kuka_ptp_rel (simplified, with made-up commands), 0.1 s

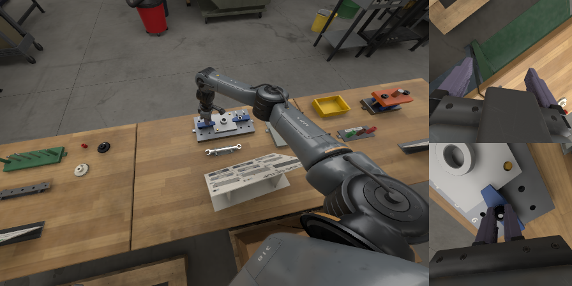R joints 72 31 -79 45 -81 -12 67, 608 -342 83, 0 -1 -100, -57 82 -1, 16. L joints -14 -3 32 132 16 -99 62, 314 474 120, 27 22 -94, 91 28 32, 94. Torso joints 466. Base. Head -41 63. Camera 207 -42 779, 34 -30 -89, -66 -75 0

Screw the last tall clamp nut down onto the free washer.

R: PTP_REL {A1 -0.86, A2 0.15, A3 2.17, A4 -0.04, A5 -0.56, A6 -1.55, A7 12.07}
R: GRIP(12.4)
L: PTP_REL {A1 -0.02, A2 -0.04, A3 0.00, A4 -0.03, A5 0.00, A6 0.07, A7 -0.01}
